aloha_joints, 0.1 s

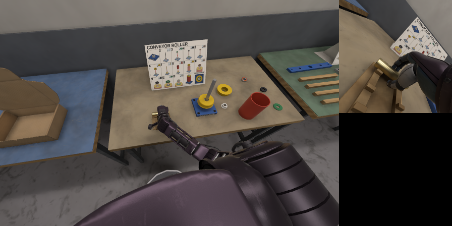R joints 6 13 -29 91 -31 -51 58, 510 -116 36, 33 -7 -94, 92 -20 34, 31, tips 12 17 105, 20 61 106, 5 61 106, -8 34 55, -18 33 50. Torso joints 767. Base. Camera 114 -26 693, 49 -19 -85, -36 -93 0
[0.107, 0.220, -0.512, 1.586, -0.544, -0.885, 1.006, 0.39, 0.012, 0.017, 0.105, 0.020, 0.061, 0.106, 0.005, 0.061, 0.106, -0.008, 0.034, 0.055, -0.018, 0.033, 0.050, 0.767, 0.000, 0.000, 0.000]

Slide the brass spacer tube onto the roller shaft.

[0.108, 0.220, -0.512, 1.586, -0.544, -0.885, 1.006, 0.29, 0.012, 0.021, 0.105, 0.020, 0.055, 0.106, 0.005, 0.055, 0.105, -0.008, 0.034, 0.055, -0.017, 0.033, 0.050, 0.767, 0.000, 0.000, 0.000]
